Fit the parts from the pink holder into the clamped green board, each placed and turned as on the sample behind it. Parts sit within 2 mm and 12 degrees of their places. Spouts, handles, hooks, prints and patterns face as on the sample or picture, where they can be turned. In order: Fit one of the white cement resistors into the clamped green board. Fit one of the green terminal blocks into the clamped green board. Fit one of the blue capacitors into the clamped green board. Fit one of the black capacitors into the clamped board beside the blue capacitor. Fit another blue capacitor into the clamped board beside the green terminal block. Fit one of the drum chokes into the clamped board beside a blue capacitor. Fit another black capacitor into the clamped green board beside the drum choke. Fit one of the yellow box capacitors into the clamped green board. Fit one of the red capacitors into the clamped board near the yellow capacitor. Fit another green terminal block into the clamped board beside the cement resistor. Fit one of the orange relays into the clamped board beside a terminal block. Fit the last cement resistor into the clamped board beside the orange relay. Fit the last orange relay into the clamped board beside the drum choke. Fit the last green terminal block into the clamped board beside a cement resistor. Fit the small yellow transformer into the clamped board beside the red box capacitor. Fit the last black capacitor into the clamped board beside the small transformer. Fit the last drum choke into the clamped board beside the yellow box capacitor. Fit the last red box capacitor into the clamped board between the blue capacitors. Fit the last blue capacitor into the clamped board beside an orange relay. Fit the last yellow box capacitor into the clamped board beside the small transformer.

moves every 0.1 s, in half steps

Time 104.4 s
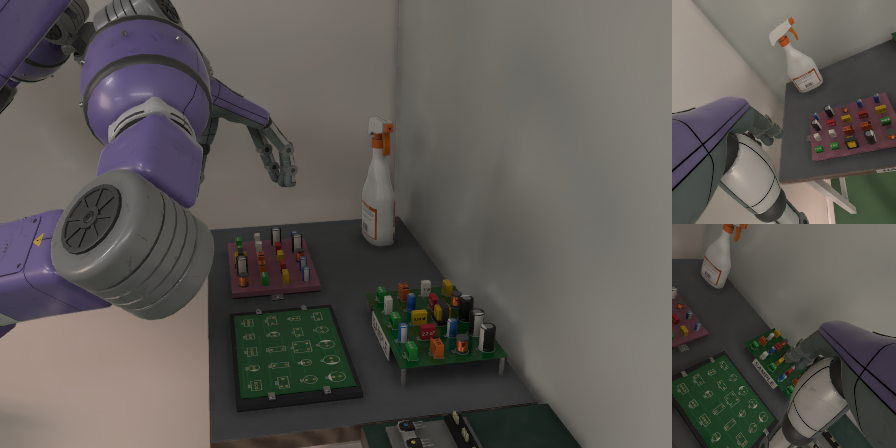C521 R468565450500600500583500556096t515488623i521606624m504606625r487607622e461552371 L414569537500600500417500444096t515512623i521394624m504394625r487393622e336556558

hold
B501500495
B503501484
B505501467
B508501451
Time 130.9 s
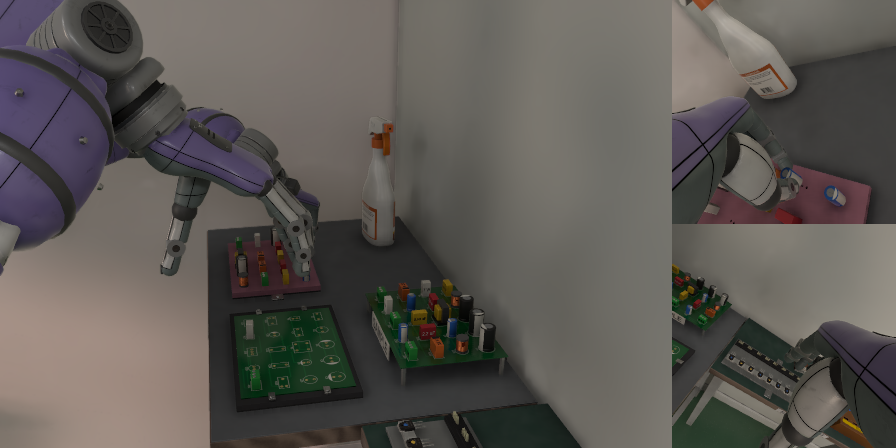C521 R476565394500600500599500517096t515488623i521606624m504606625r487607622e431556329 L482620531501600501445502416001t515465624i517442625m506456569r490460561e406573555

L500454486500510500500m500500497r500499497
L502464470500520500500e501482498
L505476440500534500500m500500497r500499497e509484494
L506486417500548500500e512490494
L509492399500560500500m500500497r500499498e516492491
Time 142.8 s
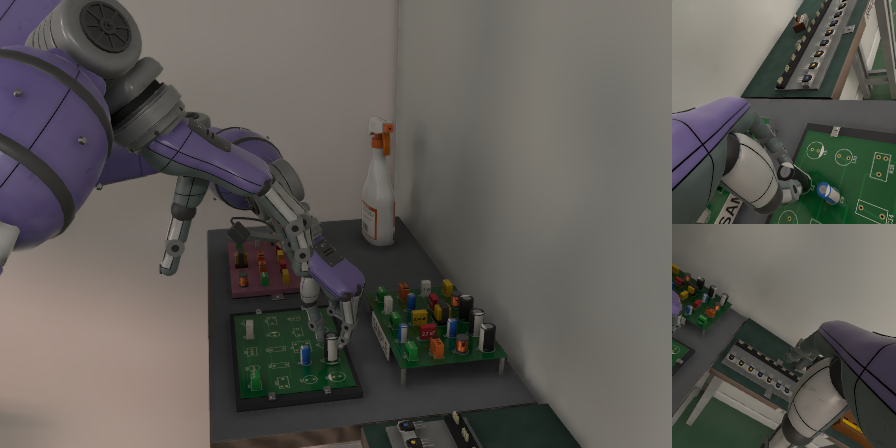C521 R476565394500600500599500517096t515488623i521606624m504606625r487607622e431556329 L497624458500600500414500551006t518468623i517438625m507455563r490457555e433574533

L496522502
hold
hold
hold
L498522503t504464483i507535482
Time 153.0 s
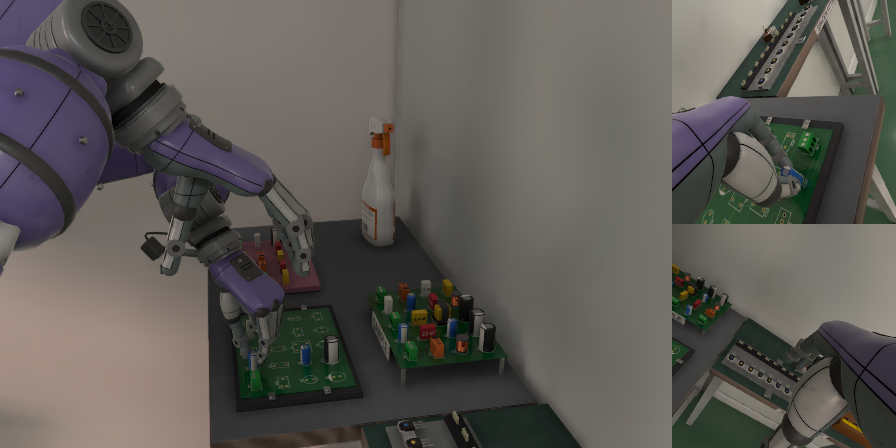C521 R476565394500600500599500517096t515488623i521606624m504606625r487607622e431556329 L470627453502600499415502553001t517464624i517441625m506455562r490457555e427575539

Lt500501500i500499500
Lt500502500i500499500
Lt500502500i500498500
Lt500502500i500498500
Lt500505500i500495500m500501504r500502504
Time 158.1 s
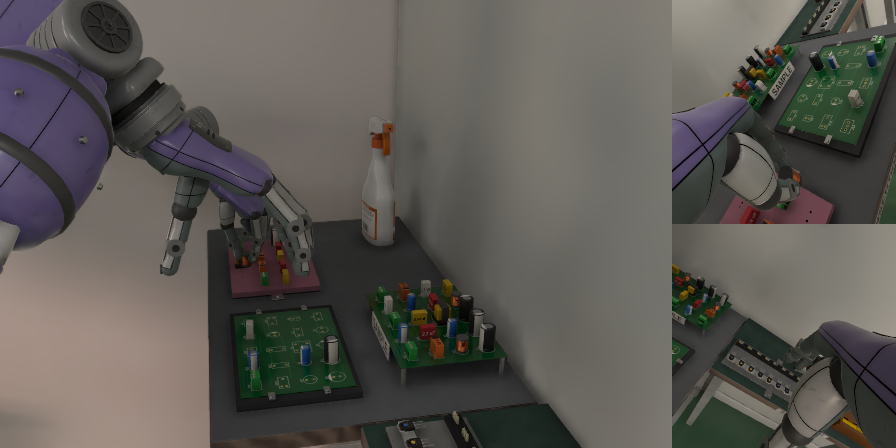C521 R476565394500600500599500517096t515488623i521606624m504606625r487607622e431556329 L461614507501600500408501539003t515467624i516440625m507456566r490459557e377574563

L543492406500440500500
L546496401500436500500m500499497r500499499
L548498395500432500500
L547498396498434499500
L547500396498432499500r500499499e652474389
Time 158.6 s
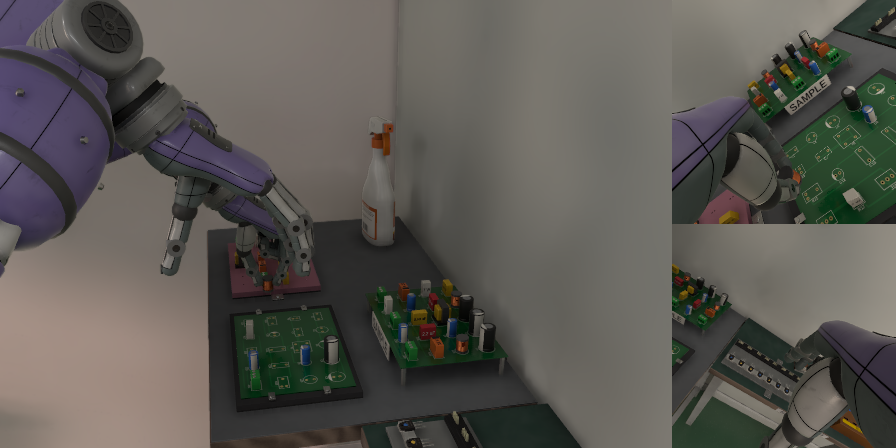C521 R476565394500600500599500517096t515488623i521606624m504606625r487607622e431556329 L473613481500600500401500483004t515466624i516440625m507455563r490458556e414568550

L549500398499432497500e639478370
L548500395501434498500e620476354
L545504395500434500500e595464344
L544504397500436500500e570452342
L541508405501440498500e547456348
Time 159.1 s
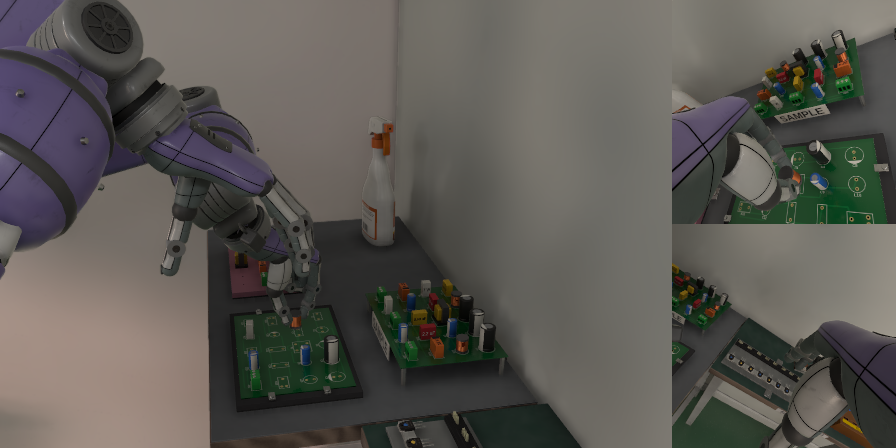C521 R476565394500600500599500517096t515488623i521606624m504606625r487607622e431556329 L485614455500600501428500431004t515466624i516440625m507455563r490457555e442560513

L533516423501452498500e530478375
L525522447499466497500e517502412
L511534474498484499500
L504538491498494499500
L501536498
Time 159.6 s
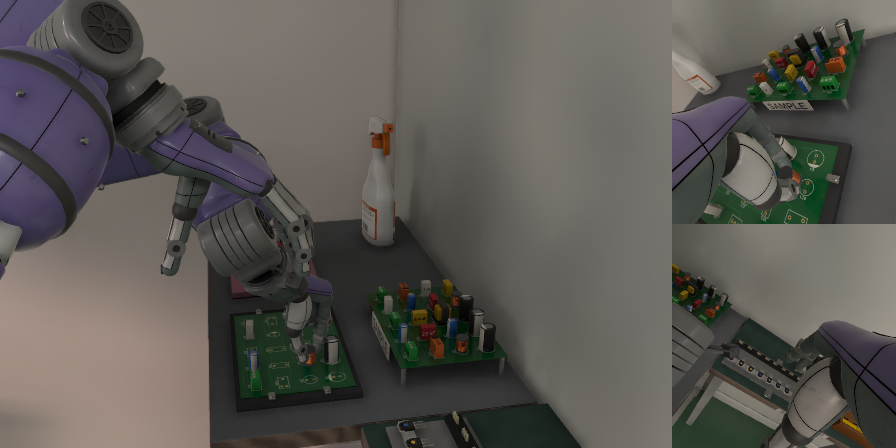C521 R476565394500600500599500517096t515488623i521606624m504606625r487607622e431556329 L489622446501600501445501417004t515466624i516440625m507455563r490457555e447560492

L500526500
L500514500
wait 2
L500500500
hold
L500504500
L500508500
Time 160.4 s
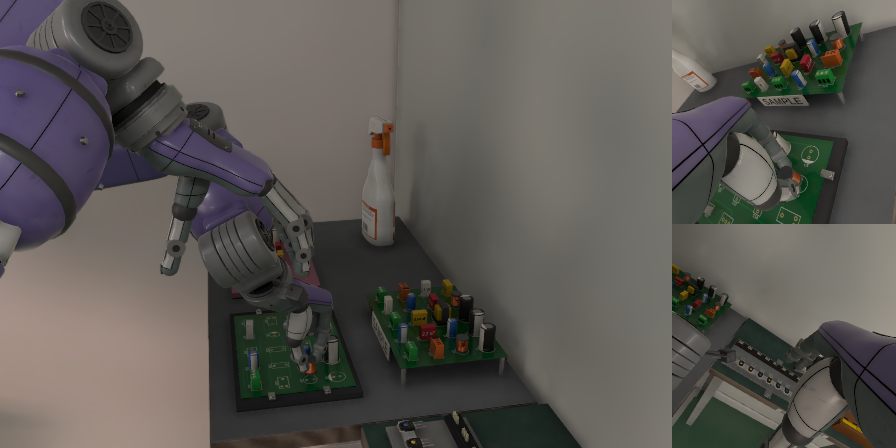C521 R476565394500600500599500517096t515488623i521606624m504606625r487607622e431556329 L490625445501600501444501417004t515466624i516440625m507455563r490457555e448563492

L500510500
L500510500
L500512500t503484494
L500510500
L500506500
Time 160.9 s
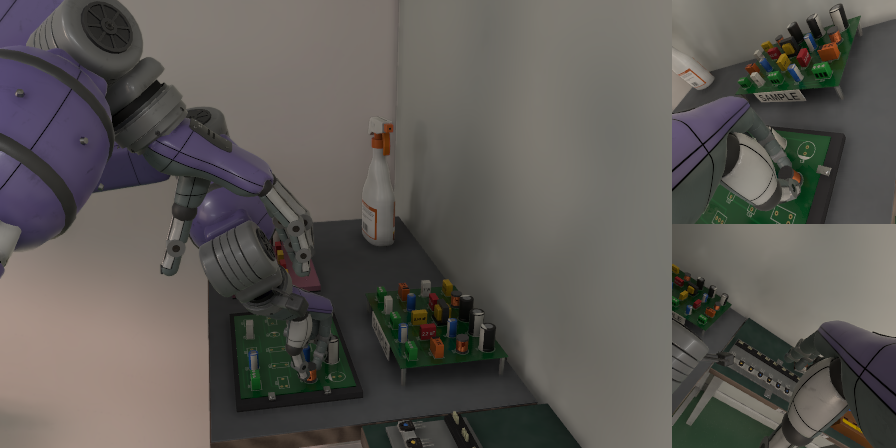C521 R476565394500600500599500517096t515488623i521606624m504606625r487607622e431556329 L490628446501600501444501417004t516466624i516440625m507455563r490457555e448564492

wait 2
Lt501492498i501508498
L500500500t499500500i500501500
Lt500501500i500499500
Lt500501500i500499500
Lt501502500i500498500
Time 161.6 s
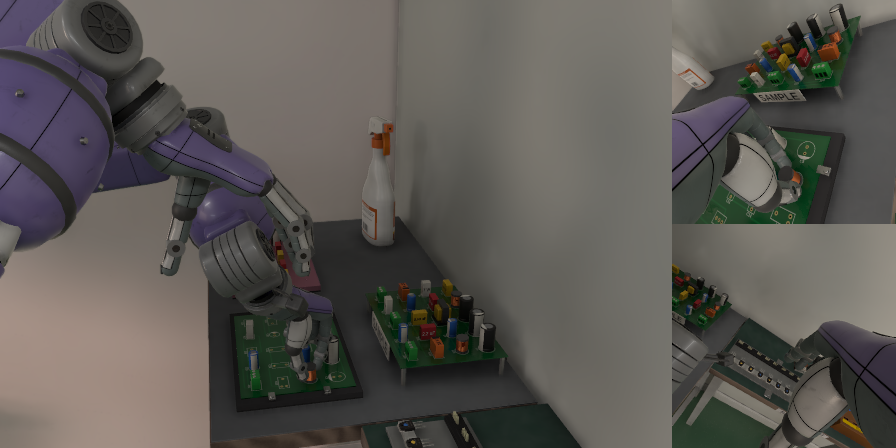C521 R476565394500600500599500517096t515488623i521606624m504606625r487607622e431556329 L490628446501600501444501417007t515469624i516439626m507455563r490457555e448564492

Li500497500
Lt500505500i500494500m500501504r500501504
Lt499504500i499495500m500501506r500501505
Lm499500507r500501506
L500498500m499500506r500501505
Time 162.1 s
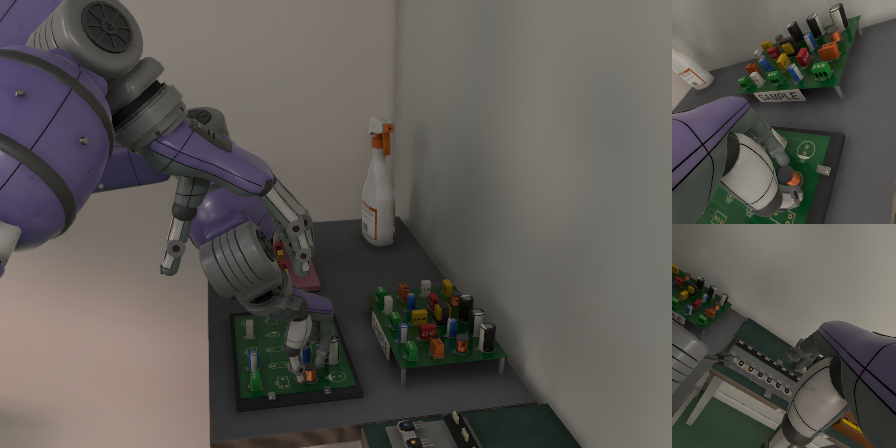C521 R476565394500600500599500517096t515488623i521606624m504606625r487607622e431556329 L490628446501600501444501417014t516473624i516433626m507456567r490458560e448564492

L500488500m500500505r500501505
L500474500m500501504r500501504
L501464503m500500502
L498458511m500500501
L494462530e491470528
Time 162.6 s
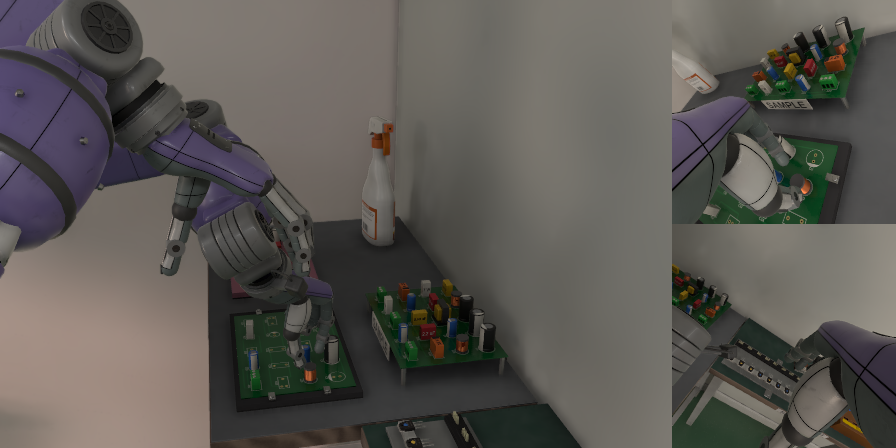C521 R476565394500600500599500517096t515488623i521606624m504606625r487607622e431556329 L489621446501600501444501417014t515474624i515432626m506457574r490460566e447561494

L489470551
L485480575
L482488592e471474584
L480492603e460464589
L479494607501500503500e455472590
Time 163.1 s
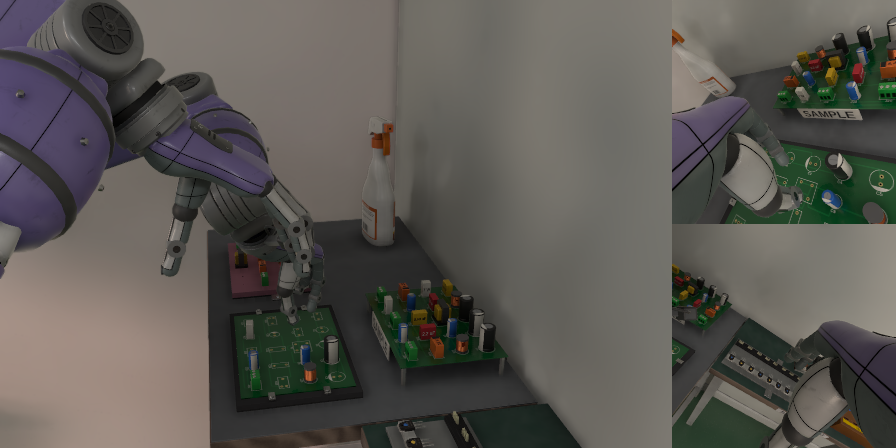C521 R476565394500600500599500517096t515488623i521606624m504606625r487607622e431556329 L486616466501600501444501417014t515474624i515432626m506457574r490460566e441554512

L479498607e451488592
L479500607
L478500606
L479500605500500500500
L480500603
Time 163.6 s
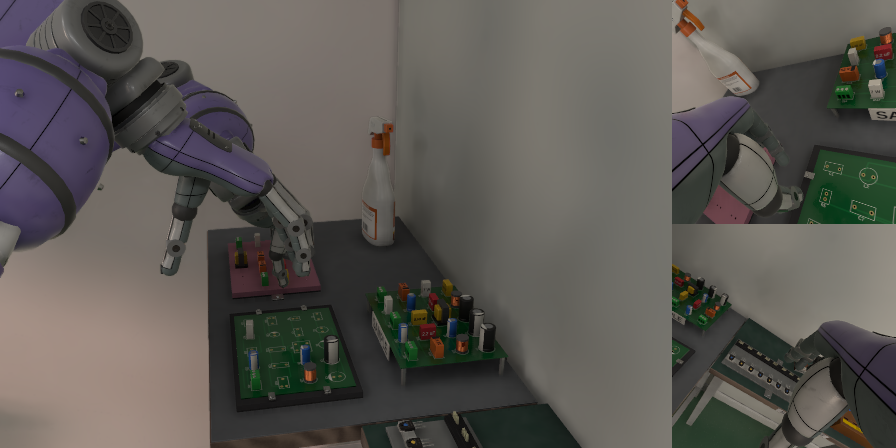C521 R476565394500600500599500517096t515488623i521606624m504606625r487607622e431556329 L480615494500600500444500417014t515474624i515432626m506457574r490460566e426554536

L479500607
L479500605
L479500605
L479500607
L479500607
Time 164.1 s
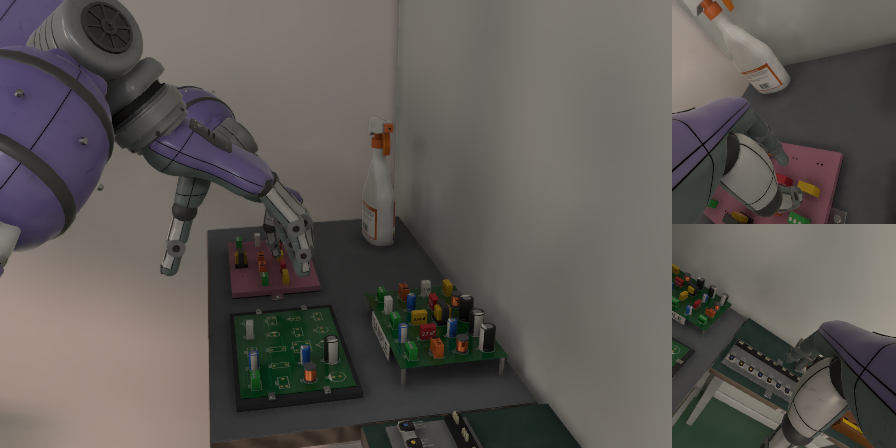C521 R476565394500600500599500517096t515488623i521606624m504606625r487607622e431556329 L474615522500600500444500417014t515474624i515432626m506457574r490460566e406560553

L479500607
L479500605
L479502605
L480504603
L484508591
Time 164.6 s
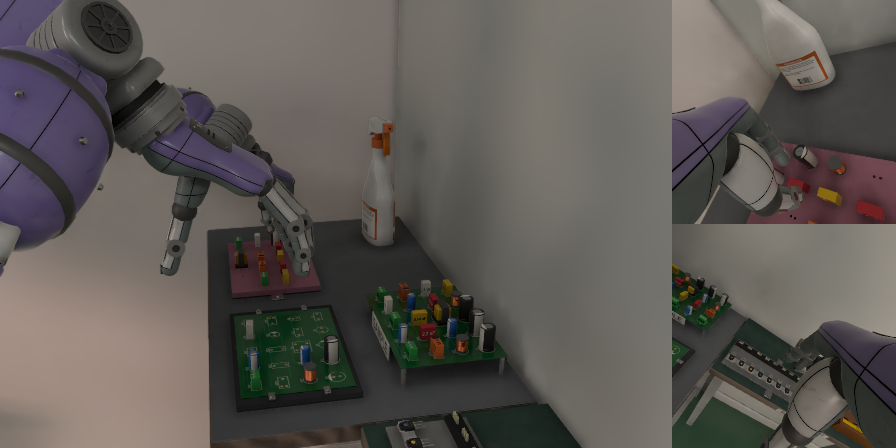C521 R476565394500600500599500517096t515488623i521606624m504606625r487607622e431556329 L469616549500600500444500417014t515474624i515432626m506457574r490460566e386567561

L485512575
L490514549
L495510525
L499506509
hold
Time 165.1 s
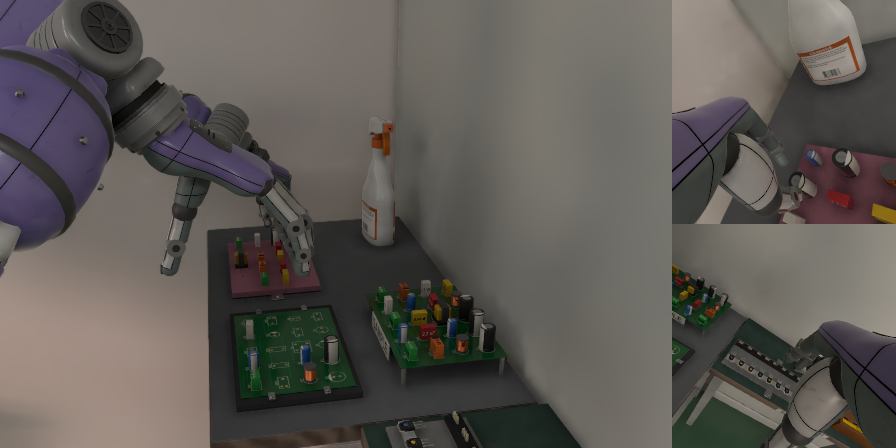C521 R476565394500600500599500517096t515488623i521606624m504606625r487607622e431556329 L466618561500600500444500417014t515474624i515432626m506457574r490460566e379570563

hold
hold
L501508498499498502500
L501516498
L500522500
L500520500
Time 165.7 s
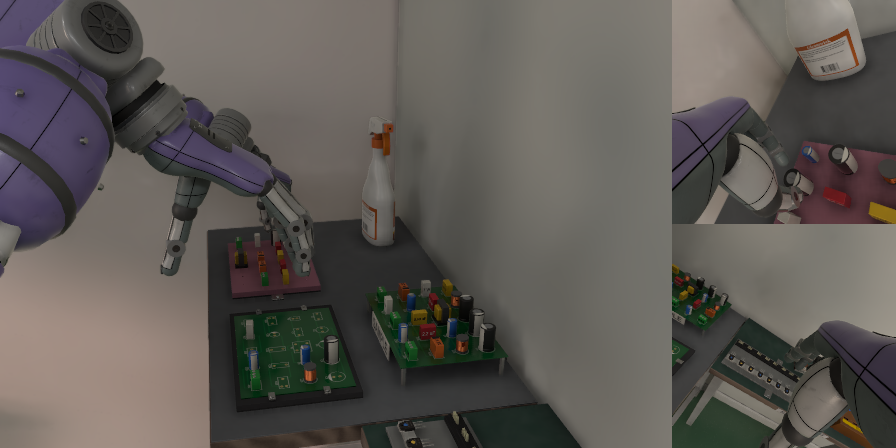C521 R476565394500600500599500517096t515488623i521606624m504606625r487607622e431556329 L466621561499600500445499417014t515474624i515432626m506457574r490460566e380571562

L500516500
L500512500t500498500i500503500
L500508500t500496500i500506500
L500506500t500496500
Lt499496500i500506500
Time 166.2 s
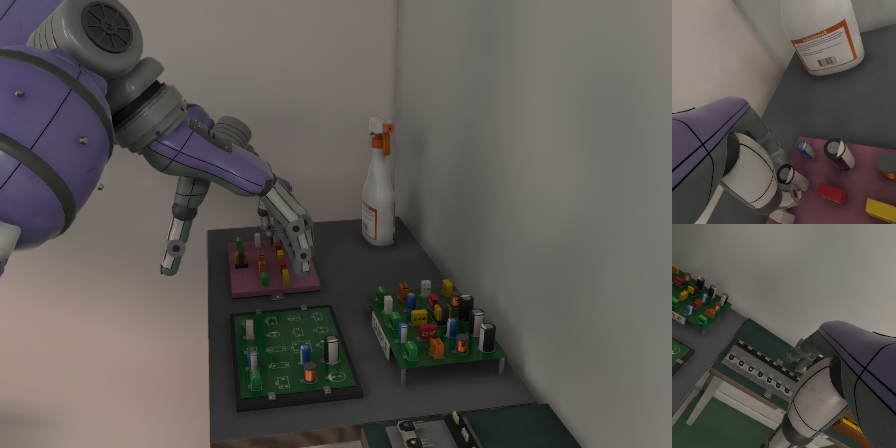C521 R476565394500600500599500517096t515488623i521606624m504606625r487607622e431556329 L466624561499600500445500417009t515471624i515436626m506457574r490460566e380571562

Lt500501500i500502499
Lt501493498i502510497m500500499r500500499
Lt502484495i503517494m500500497r500500497
L500498500t502478492i504522491
L500488500m500500497r500500497
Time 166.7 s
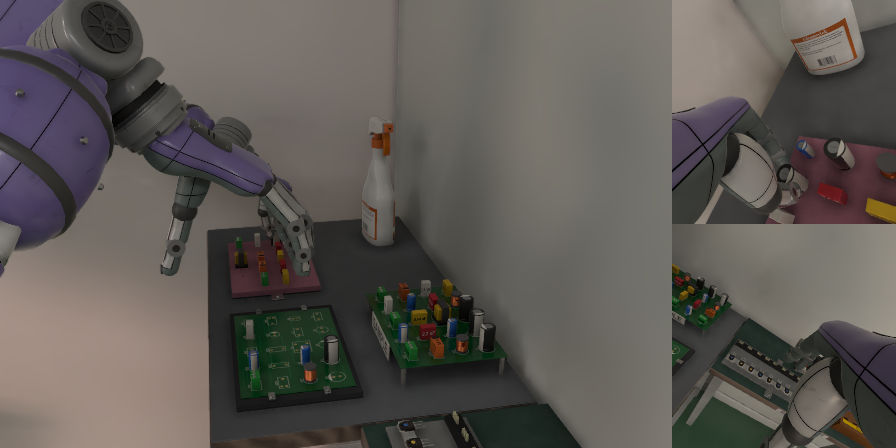C521 R476565394500600500599500517096t515488623i521606624m504606625r487607622e431556329 L466625561499600500445500417006t515469624i516439625m506456571r490460564e380571563

L501474498t502479493m500500497r500500497
L501460498m500500497
L499454497m500500497r500500497
L502454489500504500500
L508462474500510500500m500500497r500499497
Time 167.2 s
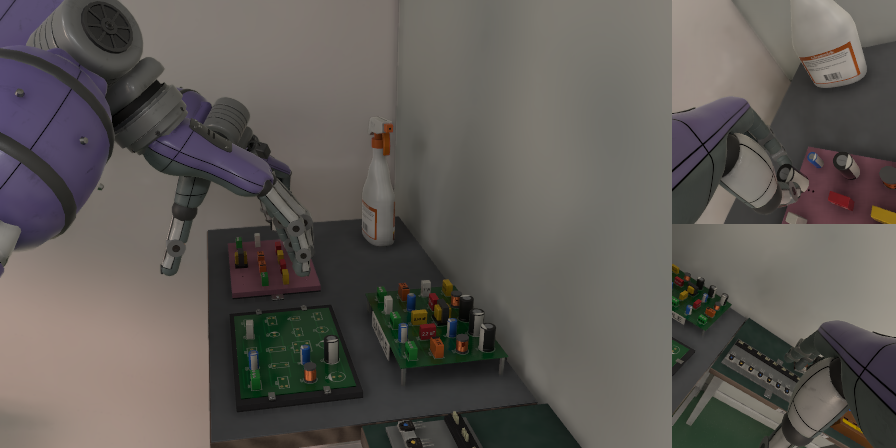C521 R476565394500600500599500517096t515488623i521606624m504606625r487607622e431556329 L467615560500600500444500417006t515469624i517439625m507456567r490460559e380570562

L515474447500520500500
L522484423500530500500t503479493m500500497r500499498
L526492409500538500500e527482492
L529496398499542502500
L528498396499542502500i502521492m500499499r500499499
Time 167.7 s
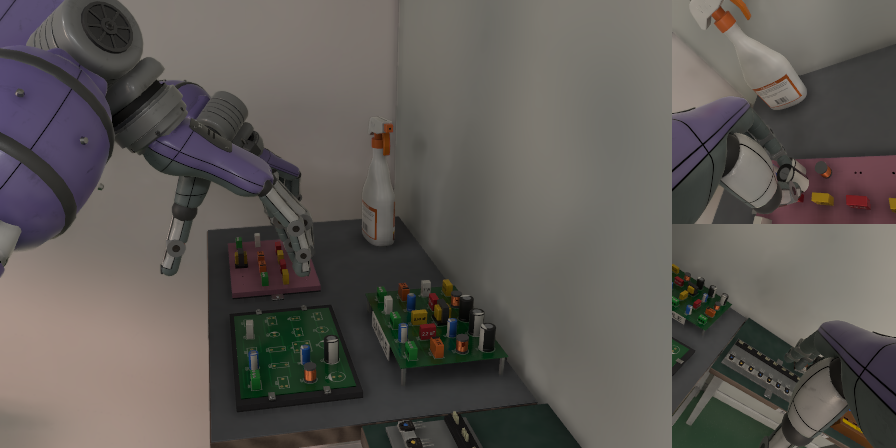C521 R476565394500600500599500517096t515488623i521606624m504606625r487607622e431556329 L472611540499600500423500436006t515469624i517439625m507456564r490458557e387566561

L527500397500540500500
L529502394498542499500e547486484
L530500397498542499500e551482479
L528500396498542499500e553482476
L527500397500540500500
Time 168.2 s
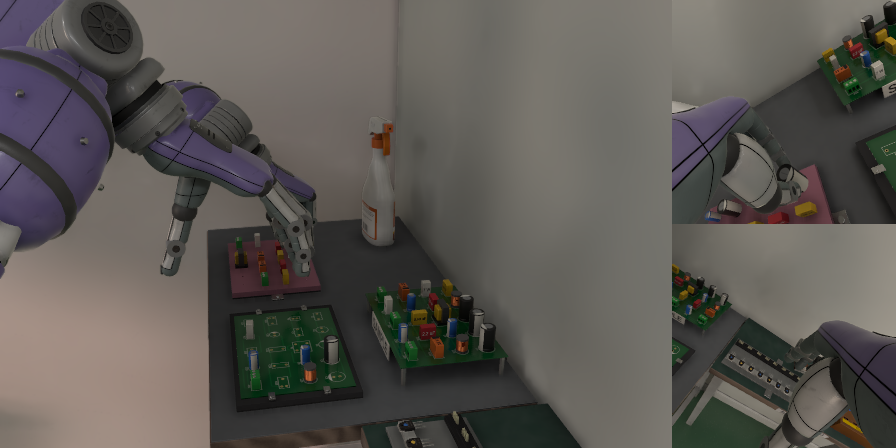C521 R476565394500600500599500517096t515488623i521606624m504606625r487607622e431556329 L480611513499600500405500469007t515469624i515439625m507455563r490457556e400562556

L529500398500540500500
L530500397497542501500
L528500396497542501500e559488460
L529500398498540499500e559490456
L530498397499540497500e558494455
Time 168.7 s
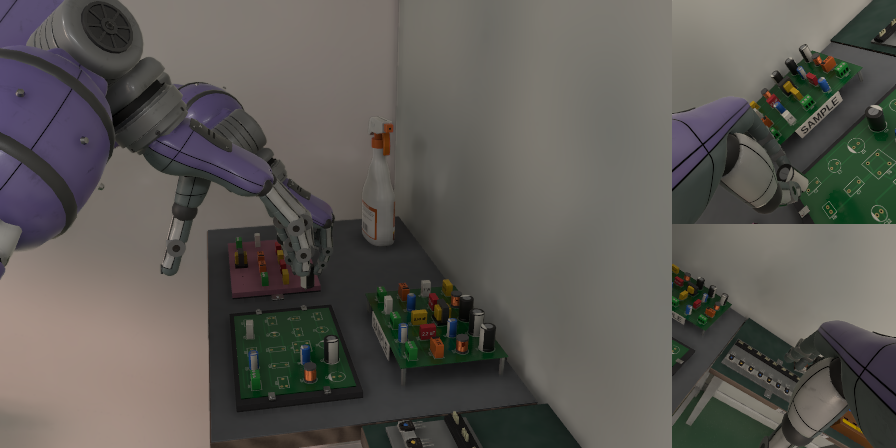C521 R476565394500600500599500517096t515488623i521606624m504606625r487607622e431556329 L488611486499600501400499505006t515469624i515439625m507455563r490457556e416559546

L528500396498542499500e561498447
L529502398500542500500e557500445
L528502396500542500500e558504440
L526506402498538499500e551504440
L525510408498536499500
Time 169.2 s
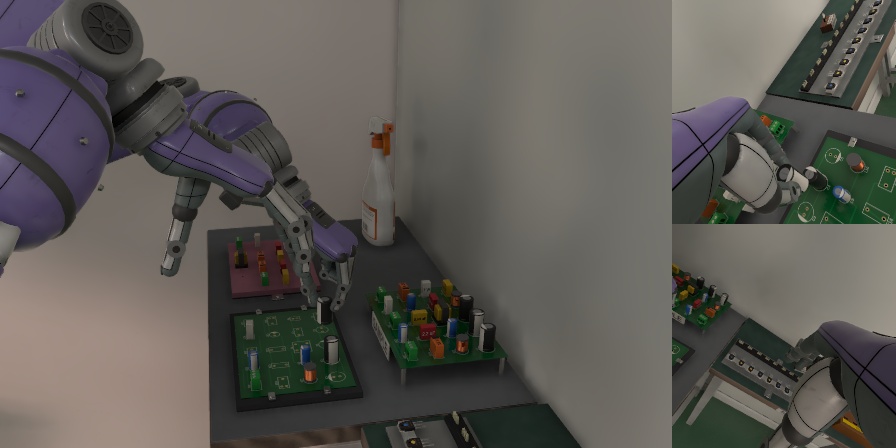C521 R476565394500600500599500517096t515488623i521606624m504606625r487607622e431556329 L495611458499600501409499541006t516469624i515439625m507455563r490457556e432559531

L520516429498528499500
L514524451500520500500
L507532476498510499500
L503538492
L500536500
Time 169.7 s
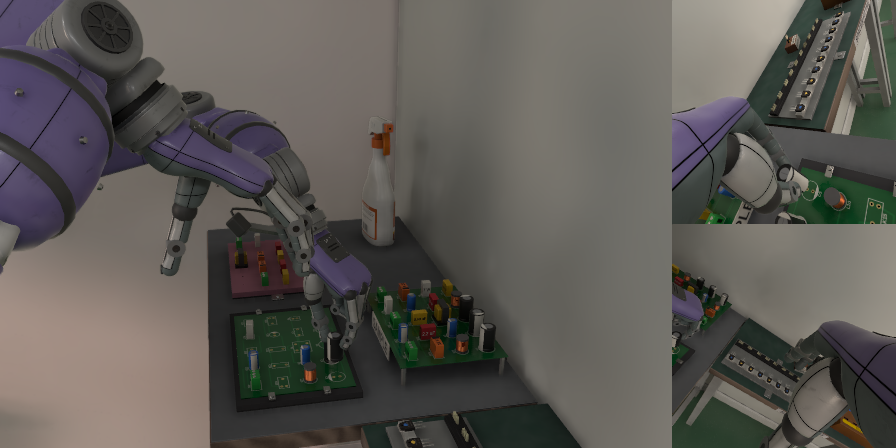C521 R476565394500600500599500517096t515488623i521606624m504606625r487607622e431556329 L498618447500600500417499555006t516469624i515439625m507455563r490457556e438564524

L500526500500500500500
L500516500
hold
hold
hold
L500502500500502500500
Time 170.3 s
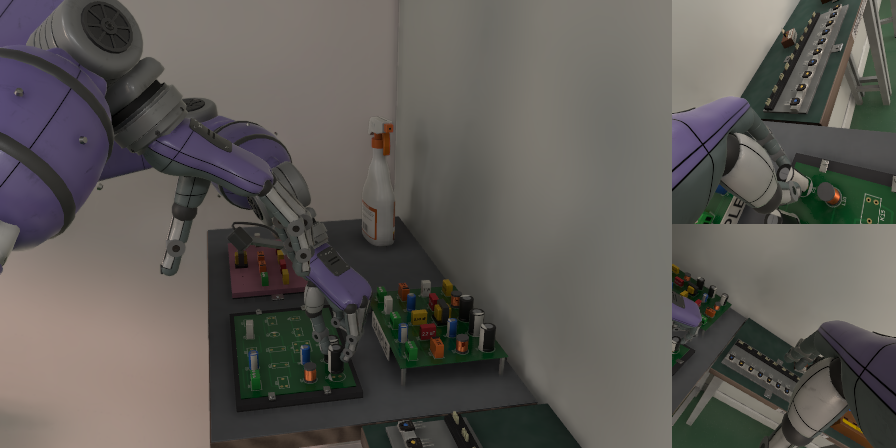C521 R476565394500600500599500517096t515488623i521606624m504606625r487607622e431556328 L498622447500600500417499555006t516469624i515439625m507455563r490457556e438566524

L503506499500506500500
L503510499
L500510500
L500512500
L499512502
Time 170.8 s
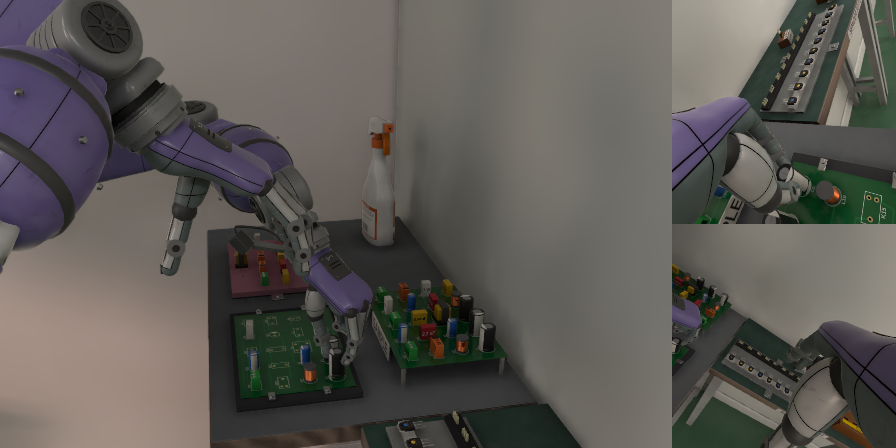C521 R476565394500600500599500517096t515488623i521606624m504606625r487607622e431556328 L499623447500600500418500557006t515469624i515439625m507455563r490457556e438568524

L499512502
hold
hold
L499514502t504472489i505527488
L499518502t504470488i506529487e501498498
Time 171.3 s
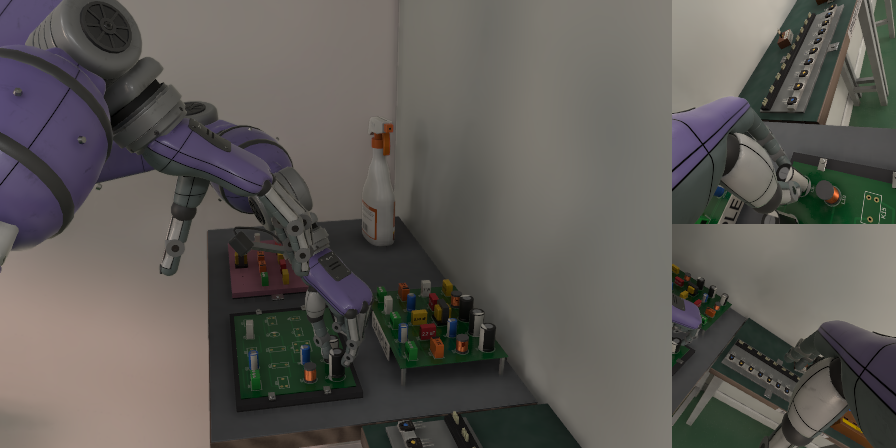C521 R476565394500600500599500517096t515488623i521606624m504606625r487607622e431556328 L499624447500600500418500557006t516469624i515439625m507455563r490457556e438568524

L499520502t504470487i506529486
L496522502r500499500
L498522503
hold
Lt503472488i506530486
hold
L499520502
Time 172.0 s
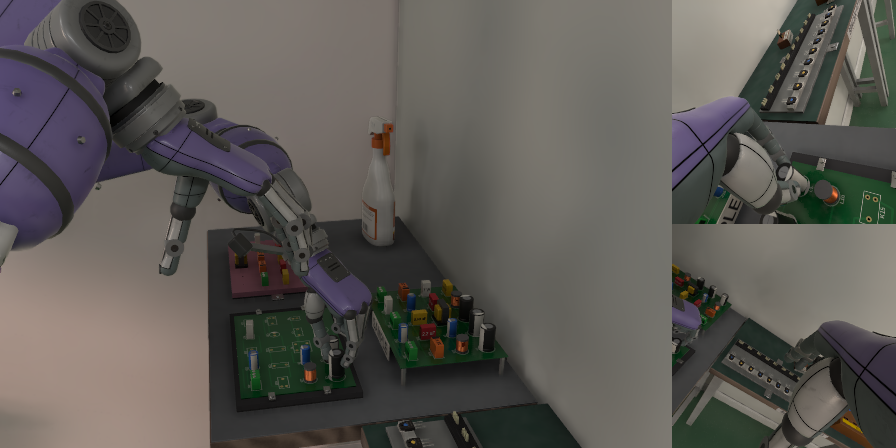C521 R476565394500600500599500517096t515488623i521606624m504606625r487607622e431556329 L499624447501600500418501557006t516468623i515439625m507455563r490456556e438567524

L499508502t502475490i505527488
L500498500t502476491i505526489
L500490500t502477492i504525490
L500484500t502478492i504524490
hold
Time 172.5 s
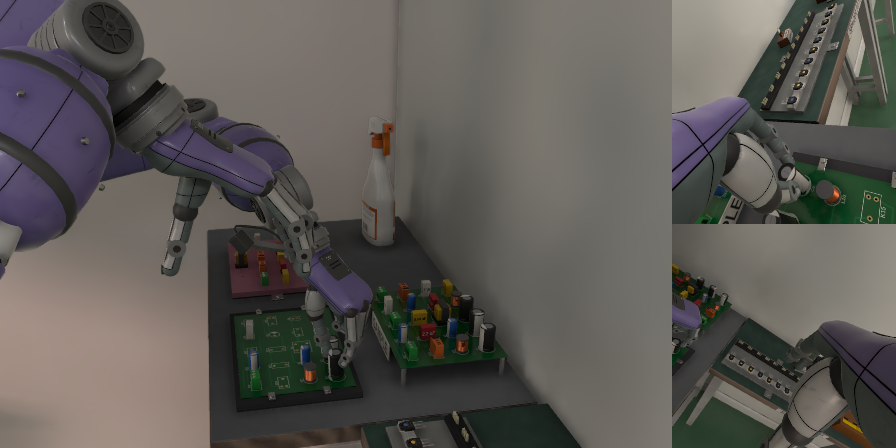C521 R477565394500600500599500517096t515488623i521606624m504606625r487607622e431556329 L499623447499600501418499557006t514468624i523440626m507455563r490456556e438566524

Lt504478492
Lt510480493
Lt513488496i490515493
Lt512495499i489508496m500499499
Li491509496
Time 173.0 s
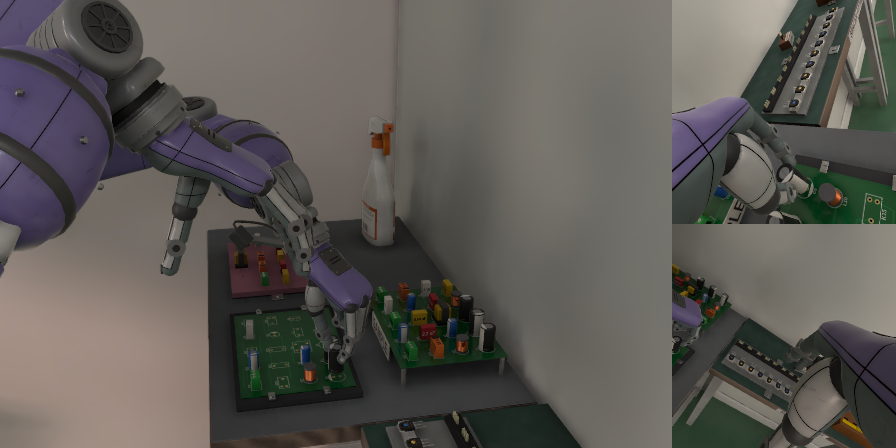C521 R476565394500600500599500517096t515488623i521606624m504606625r487607622e431556329 L499622447500600500418499557007t515470624i518440625m507455563r490456556e438566524

L500500500500496500500t506489497i498509497
L500500500501490498500t501488497i500508498
L500500500499482497500
L500500500499476497500t498489497i501510497m500500501
L499500502499470497500i502512496
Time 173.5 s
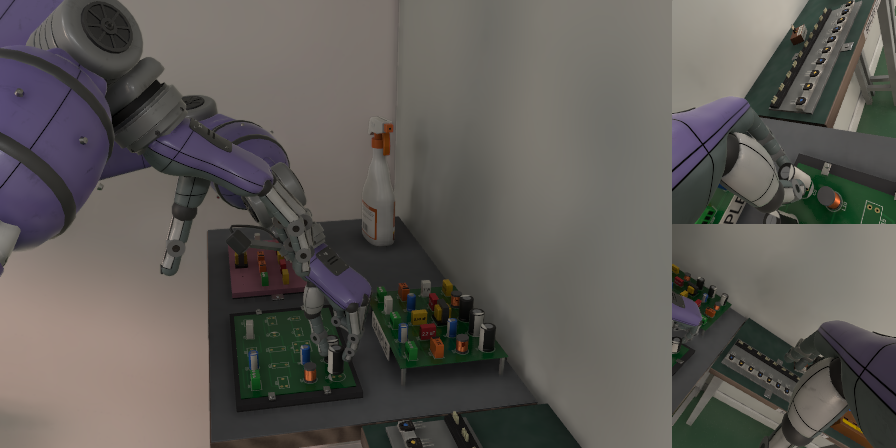C521 R476565394500600500599500517096t515488623i521606624m504606625r487607622e431556329 L499622447501600500412501547007t520469624i515438626m507454562r490456556e438565523

L499500502499468497500t499489497
L499500502499468497500i502513496e504492491
L499500502499468497500t499488497
L498500499501468496500t499487496i502513495
L498500499501468496500i502514495
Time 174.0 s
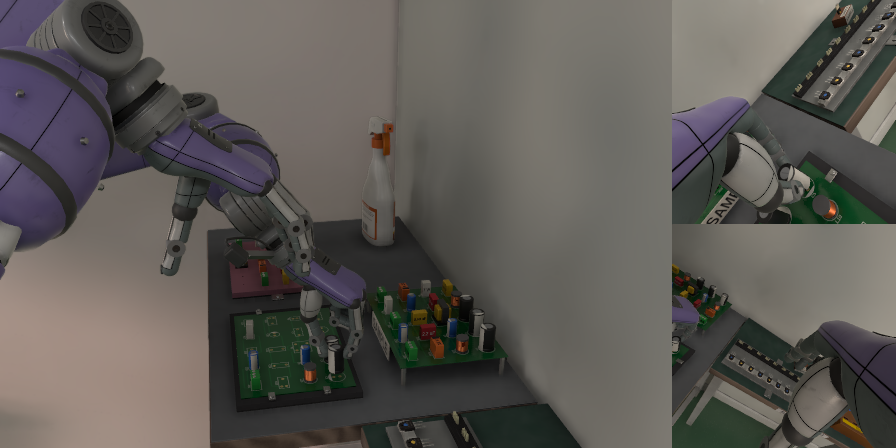C521 R476565394500600500599500517096t515488623i521606624m504606625r487607622e431556329 L499622447504600500402504519007t518469624i515438625m507455563r490456556e440564520

L499502502499470497500e508494481
L499502502501470498500t500486496
L499500502501468498500i503515495
L498500499499468497500t500485495
L498500499499468497500i503516495
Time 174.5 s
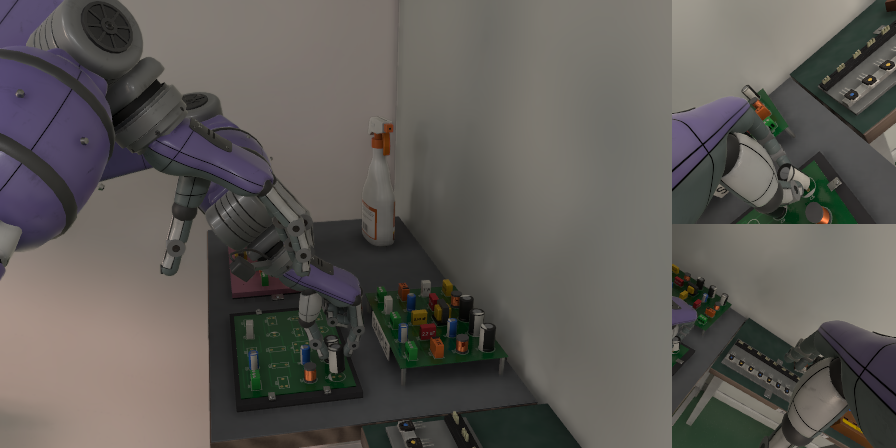C521 R476565394500600500599500517096t515488623i521606624m504606625r487607622e431556329 L498622448506600502401506491007t518469624i516439625m507454563r490456556e442563514

L500500500499468497500t500484495i502517494
L499500502499472497500t500484495e507492476
L499502502501478498500
L500500500501486498500t500483494i503518493
Li503519493
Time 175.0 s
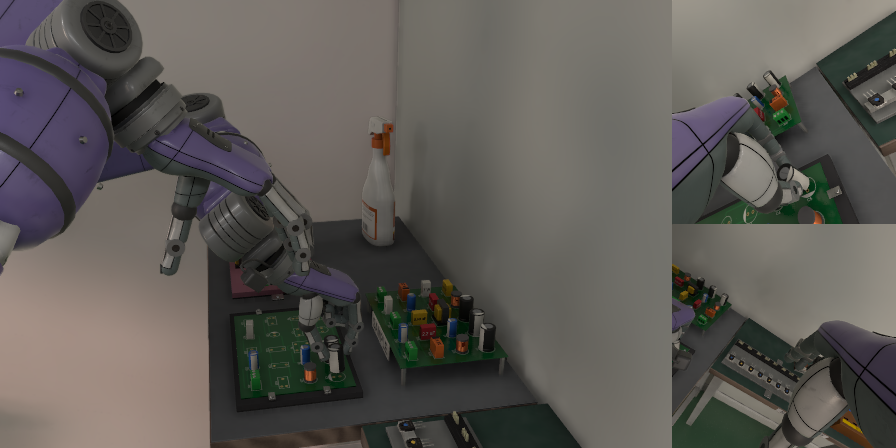C521 R476565394500600500599500517096t515488623i521606624m504606625r487607622e431556329 L498622448507600503405508469007t517469624i515438625m507454563r490456556e444562508

Lt500482494
hold
Lt501481494i504520493
L500500500500504500500t501481493i504520492
L500500500500510500500t501480493i503521492
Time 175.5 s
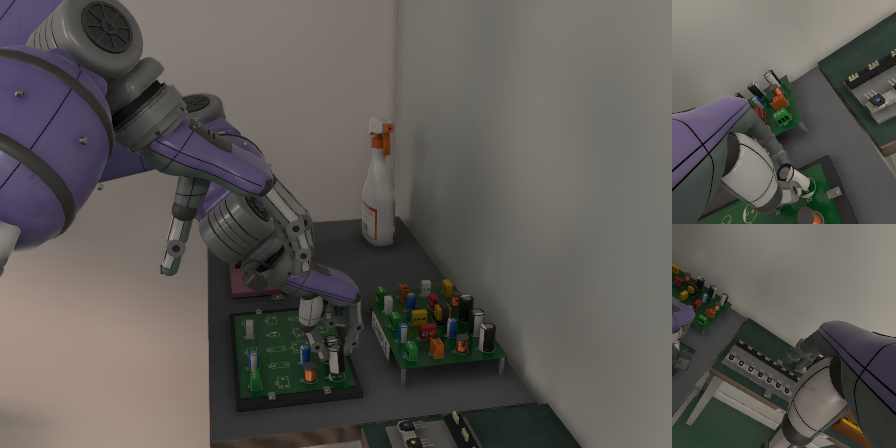C521 R476565394500600500599500517096t515488623i521606624m504606625r487607622e431556329 L498622448508600503405508469007t516469624i517439626m507454563r490456556e444562509

L500500500502516501500
L500500500502524501500
L500500500501530503500t502479492i504522491
L500500500501532503500
L500500500501530503500
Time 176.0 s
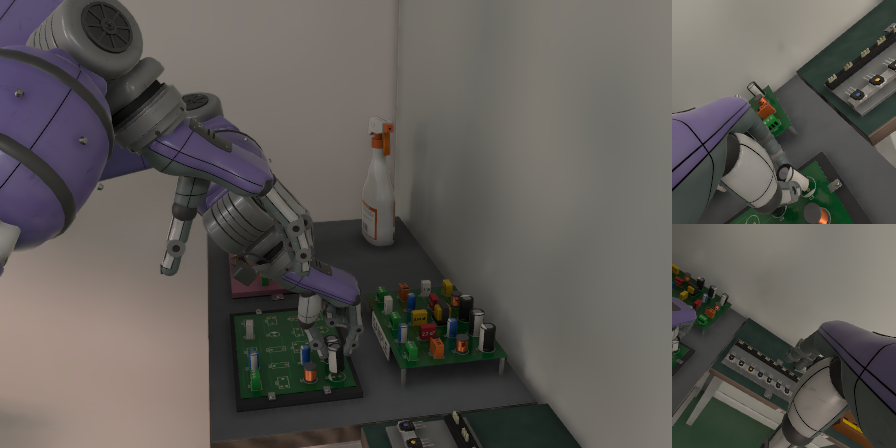C521 R476565394500600500599500517096t515488623i521606624m504606625r487607622e431556329 L498622448507600503401507491007t516469624i515439625m507454563r490456556e442563514

L501500498501530503500
L501500498499530502500e490496522
L502500501499530502500
L500500500502530501500
L502500501502530501500
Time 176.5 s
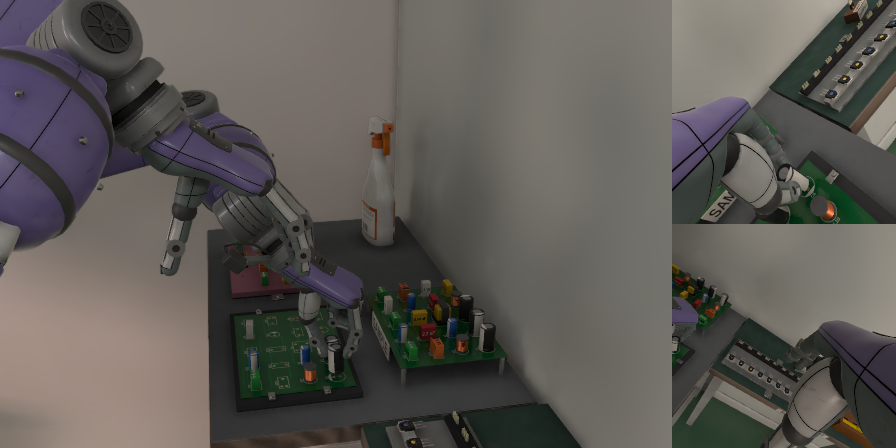C521 R476565394500600500599500517096t515488623i521606624m504606625r487607622e431556329 L498622447506600502402505518007t516469624i515439625m507454563r490456556e440563519

L501500498501532503500
L500500500501530503500
L500500500501530503500
L501500498501530503500
L503500499501530503500
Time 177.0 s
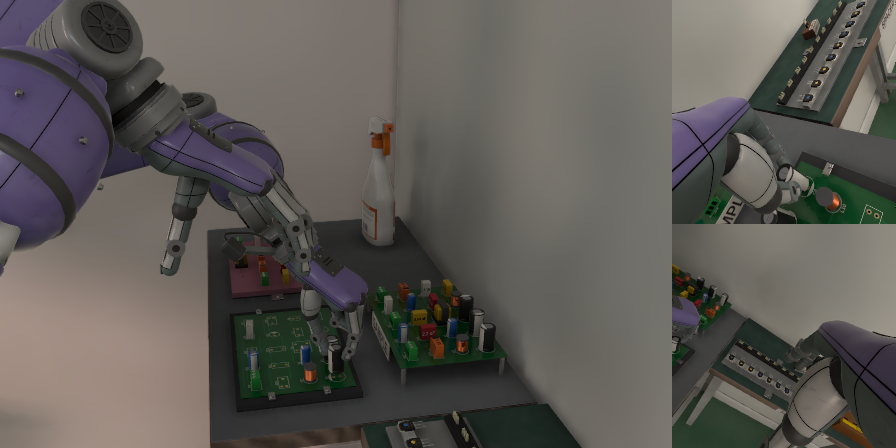C521 R476565394500600500599500517096t515488623i521606624m504606625r487607622e431556329 L498622447504600501410503544007t516469624i515439625m507454563r490456556e438564523

L502500501502530501500e497498505
L500498500500526500500
L500498500500522500500
L500502500499514502500
hold
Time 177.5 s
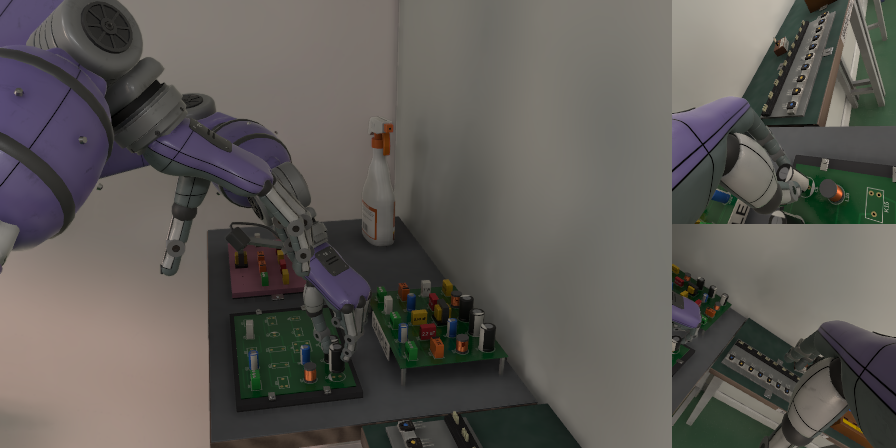C521 R476565394500600500599500517096t515488623i521606624m504606625r487607622e431556328 L499622447503600501422502563007t516469624i515439625m507454563r490456556e437565524

L500500500
hold
L500500500502500501500
hold
hold
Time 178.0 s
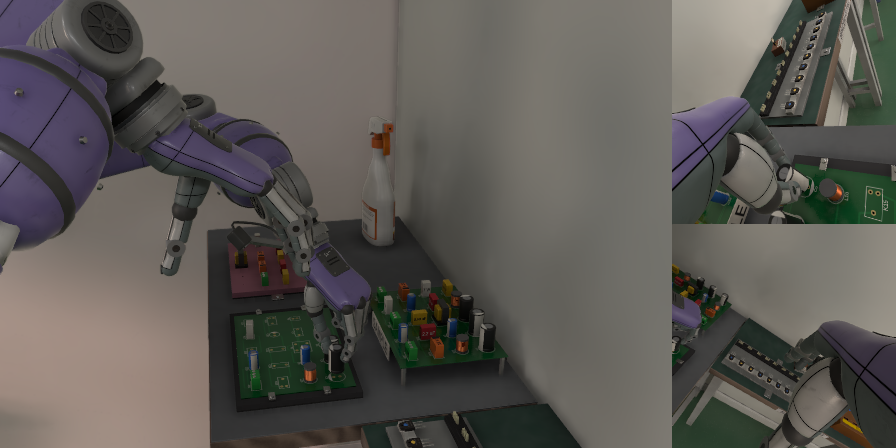C521 R476565394500600500599500517096t515488623i521606624m504606625r487607622e431556328 L499622447502600501422501563007t516469624i515439625m507454563r490456556e437565524

L500504500500496500500
L500508500500492500500
L500510500500492500500
L500510500
L500512500
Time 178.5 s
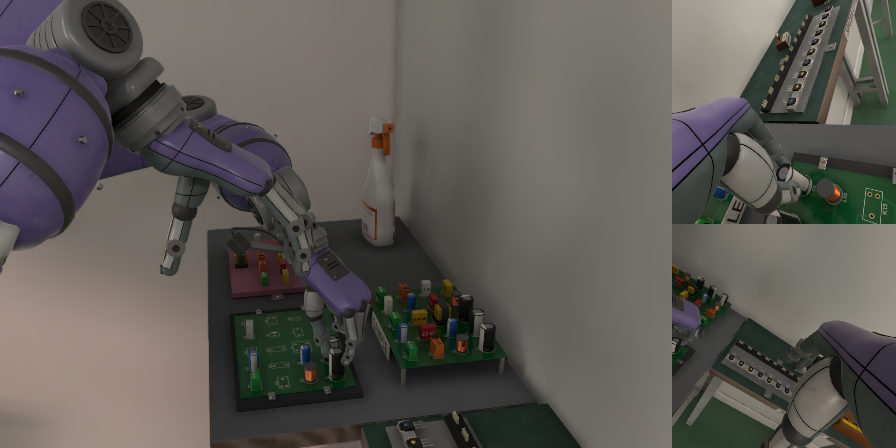C521 R476565394500600500599500517096t515488623i521606624m504606625r487607622e431556328 L499624447502600501420501559007t516469624i515439625m507454563r490456556e438566524

L500514500
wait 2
L499514502t503475491i505525490
L497518501t503471489i505529487
L496520502t503471488i506529486
L498520503t503471488i506530486
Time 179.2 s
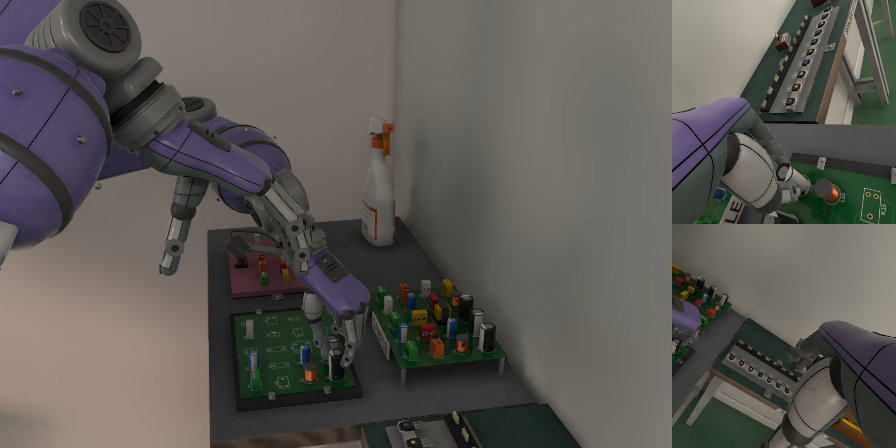C521 R476565394500600500599500517096t515488623i521606624m504606625r487607622e431556328 L499624447503600501420502559006t516468623i516439625m507454563r490456556e438566524

L498522503
hold
hold
L499508502t503474489i506528487
L500498500t502475491i505526489
